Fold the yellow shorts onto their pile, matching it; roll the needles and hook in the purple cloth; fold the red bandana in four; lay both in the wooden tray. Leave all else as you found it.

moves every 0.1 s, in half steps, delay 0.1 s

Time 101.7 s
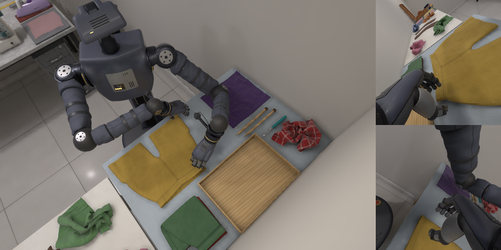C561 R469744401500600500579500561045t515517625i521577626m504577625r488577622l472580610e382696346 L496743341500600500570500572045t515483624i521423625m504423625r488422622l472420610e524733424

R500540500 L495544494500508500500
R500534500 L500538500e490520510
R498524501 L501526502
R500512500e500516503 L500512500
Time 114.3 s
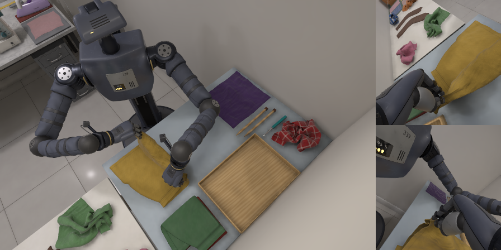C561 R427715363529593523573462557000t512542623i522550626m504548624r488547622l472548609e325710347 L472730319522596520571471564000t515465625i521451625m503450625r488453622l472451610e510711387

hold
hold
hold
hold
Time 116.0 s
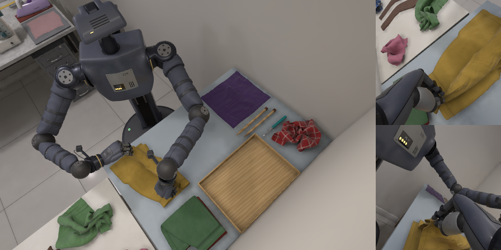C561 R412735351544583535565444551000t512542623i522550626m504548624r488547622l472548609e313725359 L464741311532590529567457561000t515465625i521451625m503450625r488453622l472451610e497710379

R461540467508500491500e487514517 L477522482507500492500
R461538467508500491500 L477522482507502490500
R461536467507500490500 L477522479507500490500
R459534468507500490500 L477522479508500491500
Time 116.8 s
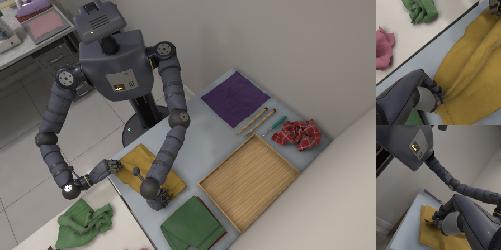C561 R396750338555572543556430544000t512542623i522550626m504548624r488547622l472548609e311731365 L455750303542581539560442555000t515465625i521451625m503450625r488453622l472451610e477704369

R494504495502498499500
hold
R500500500500500500500
hold
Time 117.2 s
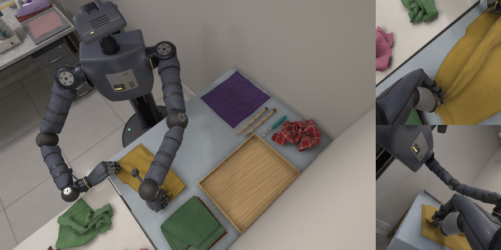C561 R395751337556571544555429544000t512542623i522550626m504548624r488547622l472548609e311731365 L454751303543581539560442555000t515465625i521451625m503450625r488453622l472451610e474703369

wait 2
R494500499 L496500498
R488500497 L492500493e485486493
R484500495 L490500493e484482492
R485500493 L490500493e485484493
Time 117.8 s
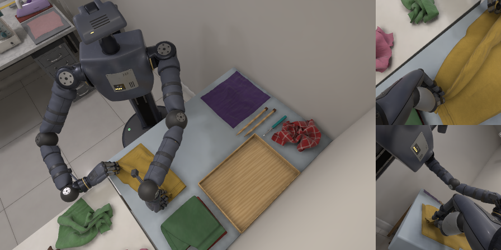C561 R394751336556571544556429544000t512542623i522550626m504548624r488547622l472548609e311731365 L454751302543581540560442555000t515465625i521451625m503450625r488453622l472451610e473702368

hold
R497500500
hold
hold
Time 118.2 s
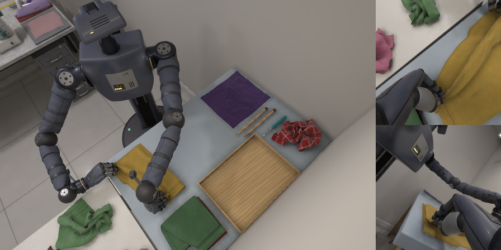C561 R392751336556571544555429544000t512542623i522550626m504548624r488547622l472548609e311731365 L452751301543581539560442555000t515465625i521451625m503451625r488453622l472451610e471700368

R496496498t507528486i497481491m500495497r500502500l500503501 L499498498t505466483i498518491m501506496r500498500l499498500
R494494495498500501500t505510495i498498498m500508501r500507500l498512502 L496494495t502484493i500499499m501494499r500493500l498490501
R490488493498500504500t504486501i499515501m500517502r499523500l499524501 L494488495498500501500t501507499i500483501m501482501r499477500l499479501e496486498
R488484491496500505500t504475502i500522500m499520502r499525500l501524499 L491486494495500504500t500518500i500479500m500478501r499475500l500478500e508484497
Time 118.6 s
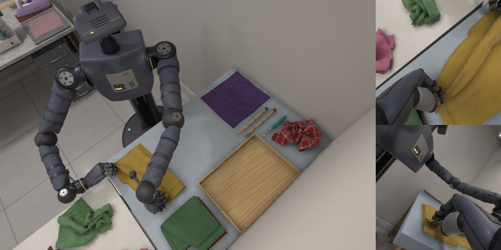C561 R392750335555571543556430544000t511543623i521552626m504550624r488549622l471552610e310730365 L452751301543581540560442555000t515463624i521449626m504449625r488451622l471448610e470700368

R488482491496500505500t503472502i500521498m500517500r500518500 L494484495496500505500t500523501i499480499m500482500r500482500
R492484493496500505500t501485501i500514498m500516499r501509499l502507499 L495484496495500506500t500514501i500487499m500490500r501491499l502493499
R494484495496500505500t500496500i500504499m501507500 L496484498495500506500t500504500i500495500l501495499
R495482494496500505500t500501500l500501500 L496484498495500506500m500499500r500499500e521490502
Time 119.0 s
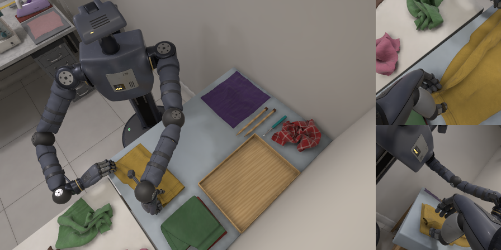C561 R389747333553574542558433546040t515518624i521575625m504572625r487574622l472576609e309727364 L450747299540584537562445556039t515481624i521427625m504426625r487426622l472426610e472697368

R495482494495500506500 L494482499495500506500e521488502
R494484495495500506500m500499500 L497482500495500506500e521498505
R494484495496500505500 L497482500495500506500
R496484495496500505500 L499482498495500506500
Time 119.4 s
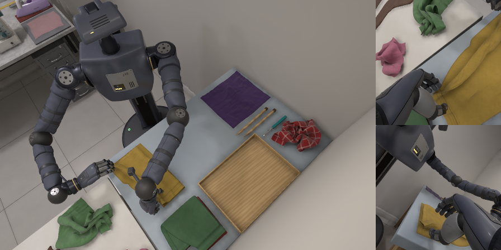C561 R388743332549578539561437548041t515519624i521575625m504575625r488575621l472577609e308725363 L449744299536587533564451558040t515481624i521426626m504425625r487425622l472423609e476696368

R498484497495500506500 L499482498495500506500
R499484498495500506500e494482495 L498482501495500506500
R499488498 L500486503495500504500
R500492500498500501500 L500490500497500502500
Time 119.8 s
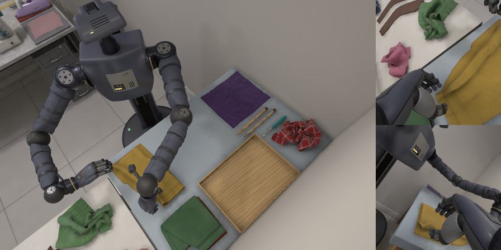C561 R387740331546581536564442550041t515519624i521575625m504575625r488575621l472577609e307722362 L449740298532590530567456560040t515481624i521426626m504425625r487425622l472423609e480696369

R500496500498500501500
L500498500
hold
hold
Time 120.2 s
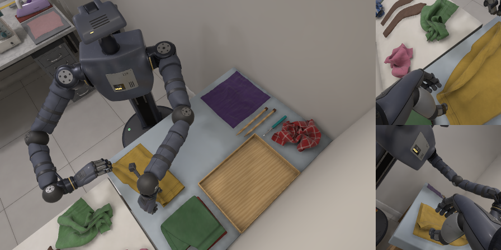C561 R387739331545582535564443551041t515519624i521575625m504575625r488575621l472577609e307721361 L449739298531591528567458561040t515481624i521426626m504425625r487425622l472423609e481696369

R507500502498498504500
R514500505495498506500
R525498507490496510500
R533498508486494515500
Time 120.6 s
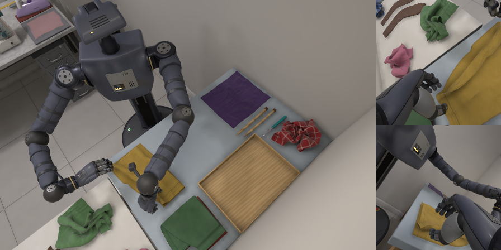C561 R388739331543584534565445552041t515519624i521575625m504575625r488575621l472577609e308721361 L449739298532591528567458561040t515481624i521426626m504425625r487425622l472423609e481696369

R539496509483492520500
R542498509481492521500
R542498509481492521500
R540498510481492521500
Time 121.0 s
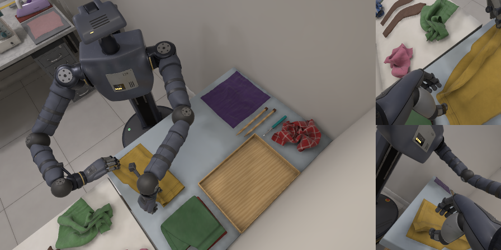C561 R395739332529592525569461562041t515519624i521575625m504575625r488575621l472577609e312718356 L449739299532591528567458561040t515481624i521426626m504425625r487425622l472423609e481696369

R538498507479494523500
R536500505479492523500e533474473
R536504505480492520500
R538508504479492518500
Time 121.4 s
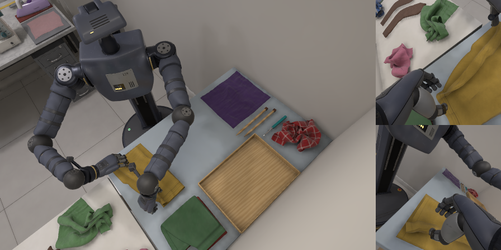C561 R403740334512598512569483570041t515519624i521575625m504575625r488575621l472577609e320714350 L449739299532591528567458561040t515481624i521426626m504425625r487425622l472423609e481696369

R535516504479492518500
R530524503480490520500
R521534502481492519500
R513540500482496516500
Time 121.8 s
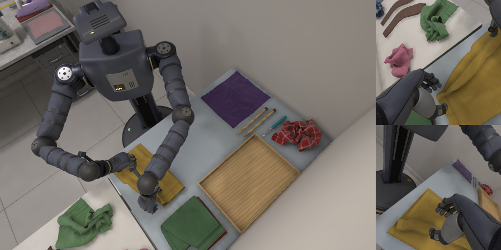C561 R410743334498600497566504575041t515519624i521575625m504575625r488575621l472577609e329711346 L449739299532591528567458561040t515481624i521426626m504425625r487425622l472423609e481696369

R507538500486498511500
R503530500492498506500
R501516502497500502500
hold
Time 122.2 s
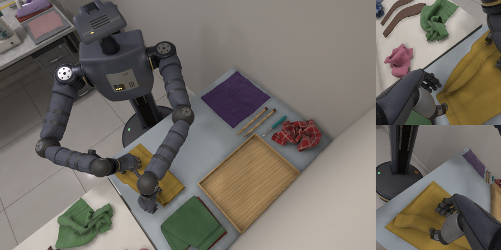C561 R411751333489599487563517576041t515519624i521575625m504575625r488575621l472577609e332711346 L449739299532591528567458561040t515481624i521426626m504425625r487425622l472423609e481696369

R500500500
hold
hold
R496500495
R490500490
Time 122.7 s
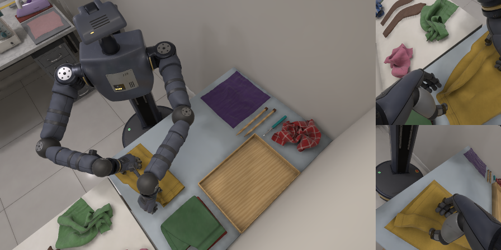C561 R411752333489598487563518576041t515519624i521575625m504575625r488575621l472577609e332712346 L449739299532591528567458561040t515481624i521426626m504425625r487425622l472423609e481696369

R484500482
R481500477
R478500474
R477498472
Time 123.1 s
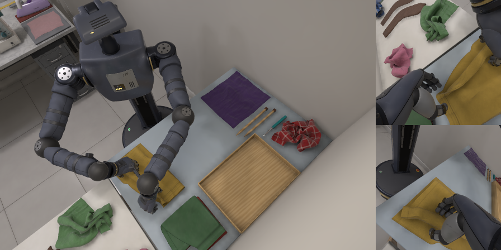C561 R408752329489598487563517576041t515519624i521575625m504575625r488575621l472577609e331711346 L449739299532591528567458561040t515481624i521426626m504425625r487425622l472423609e481696369

R479498471
R479496471
R477496472
R477494472
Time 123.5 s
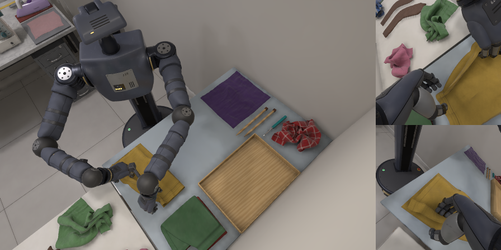C561 R403751323489598487563517576041t515519624i521575625m504575625r488575621l472577609e329710346 L449739299532591528567458561040t515481624i521426626m504425625r487425622l472423609e481696369

R477494472e492484499
R479494471e496486498
R480492473e499492498
R482490476502502499500e497494500
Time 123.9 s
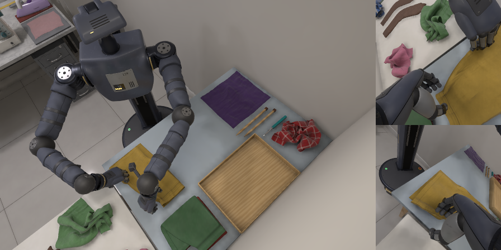C561 R398750317489598487563517576041t515519624i521575625m504575625r488575621l472577609e328708346 L449739299532591528567458561040t515481624i521426626m504425625r487425622l472423609e481696369

R482480479502504499500
R483472483503506498500
R489468488503508498500
R492470493503510498500
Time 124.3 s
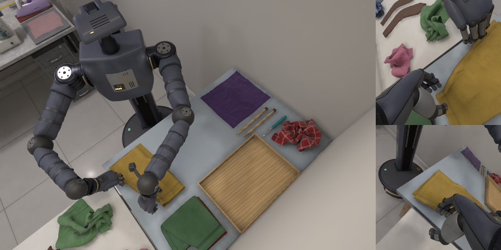C561 R395745312490599489566515574041t515519624i521575625m504575625r488575621l472577609e327706346 L449739299532591528567458561040t515481624i521426626m504425625r487425622l472423609e481696369

R498472497502512496500
R500474500504512495500
R500476503505510496500
R498478501503510498500
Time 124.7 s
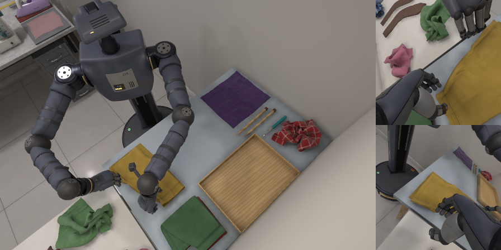C561 R394739312492599492572511568041t515519624i521575625m504575625r488575621l472577609e325704346 L449739299532591528567458561040t515481624i521426626m504425625r487425622l472423609e481696369

R500484500503508498500
R501490502502506499500
hold
R498498501
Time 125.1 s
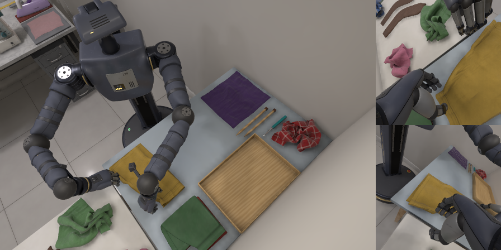C561 R394736312493600494576509565041t515519624i521575625m504575625r488575621l472577609e324703346 L449739298532591528567458561040t515481624i521426626m504425625r487425622l472423609e481696369

hold
hold
R502500499502502499500t500495500i500505500m500505500r500505500l500505500 L500498503498498501500t500504500i500496500m500496500r500495500l500496500
R503500500502504499500t500488500i500512500m500512500r500512500l501510500 L500498507500496503500t500512500i500488500m500488500r500487500l500488500
R504500502502508499500 L502496513498492504500
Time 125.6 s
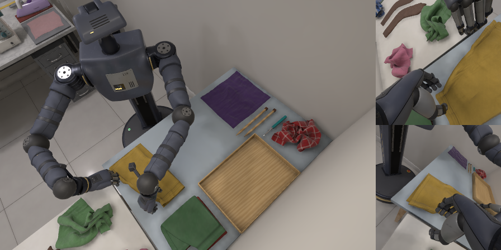C561 R394736312493600495576509564043t515518624i521576625m504576625r488576621l472578609e324703346 L448739299531591528567458561042t515482624i521425626m504425625r487424622l472422609e482696369

R507500502502512499500 L501496519496486505500m500492500
R508500501502518499500l500502500 L502494526496482505500
R511500502503520498500l499502500 L499494533495478506500i500499500
R512500503503524498500l499502500 L500492537493474508500
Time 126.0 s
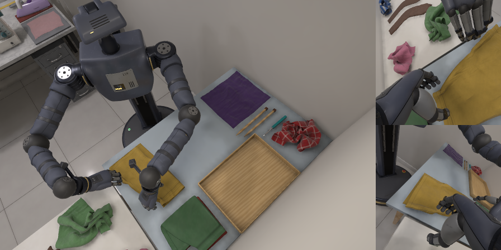C561 R395736312493600497582507557064t515507624i521586625m504586625r488587621l473587609e323704346 L449738303526592529562462568064t515493624i521414626m504413625r487413622l472411609e489699372

R512498503506526498500 L500494540493472510500
R512498503506526498500e488498504 L500494540493472510500
R515500504505526496500 L499496538493470510500e546514528
R515500504503526498500 L497496537493470510500e540514528
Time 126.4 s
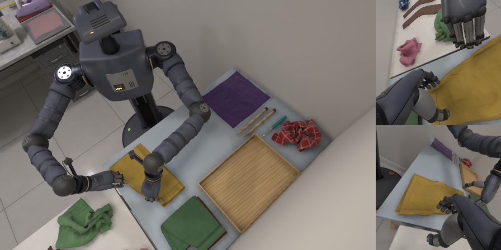C561 R398736313495600502591504541065t515507624i521587625m504587625r488587621l472589609e321705347 L448737311514595527549470582065t515493624i521414626m504413625r487413622l472411609e500704378

R514500505504526499500 L495498536493472510500
R514502505506526498500 L493500535493472510500
R515502504505526496500 L492500533494472509500
R515500504503526498500 L491500532494472509500
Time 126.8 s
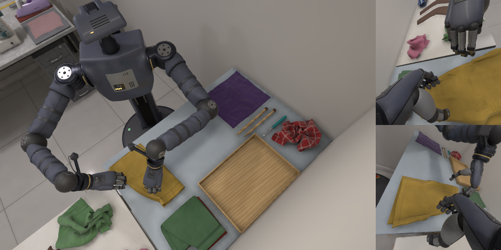C561 R402736314497600506597502523065t515507624i521587625m504587625r488587621l472589609e319706348 L446737318501597523532478592065t515493624i521413626m504413625r487413622l472411609e508708385

R515500504503528498500 L489500533493472508500
R516502505505530496500 L488500534492472506500
R518504507506530498500 L487502532491472504500
R516504508504530499500 L484506532490472503500
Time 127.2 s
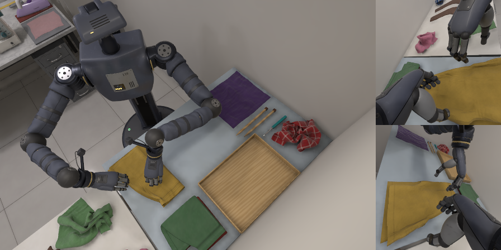C561 R405737315501600510600499502065t515507624i521587625m504587625r488587621l472589609e317707350 L444737325491598516513485598065t515493624i521413626m504413625r487413622l472411609e512711389

R518508507503530498500 L484508532490472503500
R518512507503530498500 L484510532491472504500
R518514507503530498500 L484514532492472503500
R518516507503532498500 L485518531491474502500
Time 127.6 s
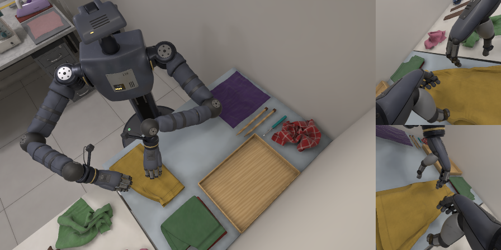C561 R409738317504599512598499479065t515507624i521587625m504587625r488587621l472589609e315708351 L440738332486599506492493599065t515493624i521413626m504413625r487413622l472411609e512715391

R518518507506532498500 L487522527491474502500
R515520507504528499500e497502502 L488522521491474502500e490518500
R512522506503524498500 L490524517491476502500
R508530504500520497500 L494528512493482500500
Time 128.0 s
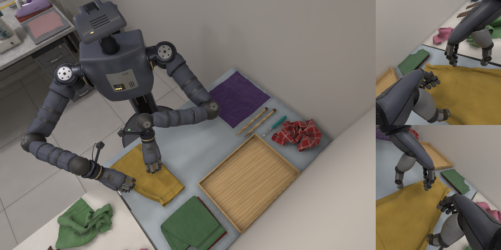C561 R413742319508599514591499458065t515507624i521587625m504587625r488587621l472589609e314709352 L437742337484599496473500596065t515493624i521413626m504413625r487413622l472411609e510720391

R505536504499514498500 L496534508497488500500
R504530502499508498500 L497532502499492498500
R503520500499506498500 L498522501
R500512500 L498510501500498500500
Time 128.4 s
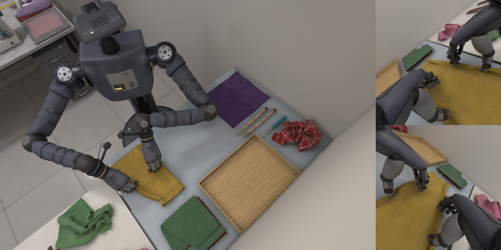C561 R414749319511598513585497448065t515507624i521587625m504587625r488587621l472589609e314712353 L436749338485598491463503593065t515493624i521413626m504413625r487413622l472411609e508724392

L501502502
hold
hold
R500502500 L500504500
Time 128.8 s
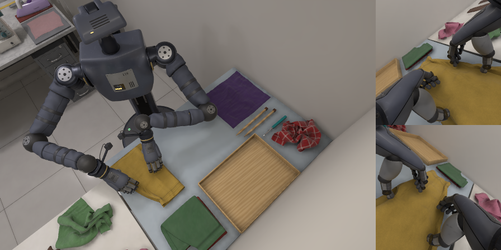C561 R414750319512598513584497447065t515507624i521587625m504587625r488587621l472589609e313713353 L436750339485598491462503592065t515493624i521413626m504413625r487413622l472411609e507725393

R500506500 L500506500
R501510502 L500510500
R501510502 L500510500
R500512500 L500512500
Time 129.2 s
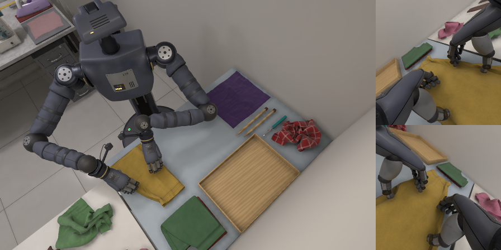C561 R414751319512598513585497447065t515507624i521587625m504587625r488587621l472589609e313714354 L436751339485598491462503592065t515493624i521413626m504413625r487413622l472411609e507726393

R500512500 L500512500
R500510500 L500510500
R500508500 L500508500
hold
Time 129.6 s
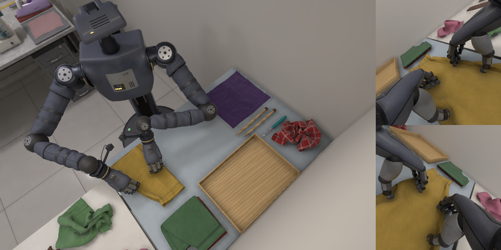C561 R414754319512598513585497447065t515507624i521587625m504587625r488587621l472589609e314715354 L436754339485598490462503592065t515493624i521413626m504413625r487413622l472411609e508727394

Rr500501501 L500504500500500500500
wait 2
Rm499501500 Lt500500501r501500500
Rt500506500i500494500m499495500r500496500l500497500 Lt500494501i500504500m500505501r500505500l501505500
Lt500494500m500505500
Ri500494500m500495500r500496500l500497500 Lt500496500i500504500m500505500r500505500l500505500
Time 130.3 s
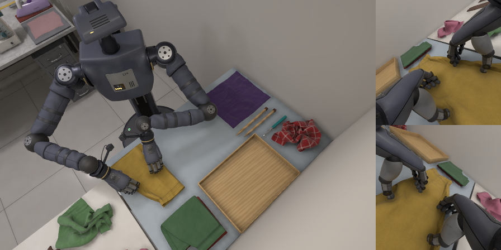C561 R414754319512598513585497447064t515507624i521585625m504586625r488587622l472588610e314715354 L436754339485598490462504592064t515493625i521414626m504414625r488413622l472412609e508727394

Rt500505500i500495500m500495500r500495500l500496500 Lt500497500i500505500m500505500r500505500l500504500
Rt500505500i500495500m500495500r500495500l500496500 Lt500496500m500505500r500505500l500505500
Ri500496500m500495500r500495500l500496500 Li500505500m500505500r500505500l500505500
Rt499505500i500496500m500495500r500495500l500496500 Li500505500m500505500r500505500l500505500
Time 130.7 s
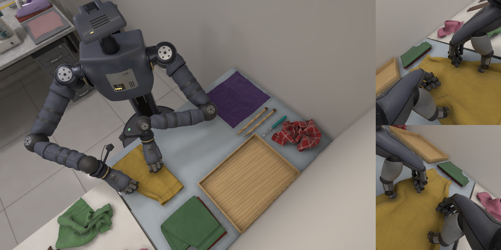C561 R415754319512598513585497447052t516512624i521578625m504581625r487580622l472583610e314715354 L436754339485598490462504592054t516489625i521420626m504419625r487419622l473419609e508727394

Ri500496500m500495500r500494500l500496500 Lt499496500i500505500m500505500r500505500l500505500
Rt500505500i500496500m500495500r500494500l500496500 Lt499496500i500506500m500505500r500505500l500505500
Ri500496500m500495500r500494499l500496500 Lt499495500i500506500m500505500r500505500l500505500
Rt500505500i500496500m500495500r500494499l500496500 Lt500495500i500506500m500505500r500505500l500505500
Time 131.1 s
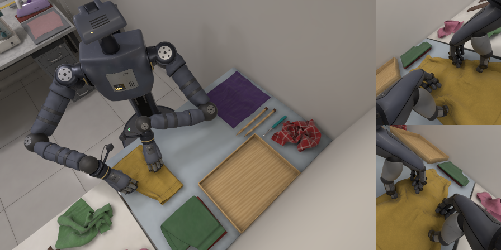C561 R415754319512598513585496447044t515515624i521573625m504576625r487574622l472578610e314715354 L436754338485598490462504592045t515485625i521426626m504424625r488424622l473426609e508727394

Rr500494500l500496500 Lt500495500i500506500m500505500r500506500l500505500
Rt500505500i500497500m500495500l500496500 Lt500494500i500506500m500505500r500506500l500505500
Rt499505500i500497500r500495500l500495500 Lt500494500i500506500m500505500r500506500l500505500
Rt499505500i500497500m500495500r500495500l500495500 Lt500494499i500506499m500505500r500506500l500505500
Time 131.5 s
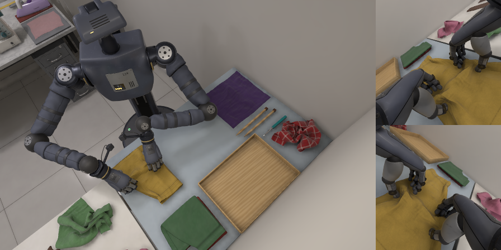C561 R415754319512598513585496447036t516519624i521569625m504572625r487567622l472573610e314715354 L436754338485598490462504592034t515481625i521434626m504429625r488430622l472432609e508727394

Rt499505500i500497500m500495500r500495500l501495500 Lt500494499i500507499m500505500r500506500l500505500
Rt500505500i500497500r500495500l501494500 Lt499494500i500506500m500505500r500506499l500505500
Rt500506500i500497500m500495500r500495500l500494500 Lm500505500r500506499l500505500
Rt500506500i500497501m500495500r500495500l500494500 Lt500495500i500505500m499505500r500506500l500505500
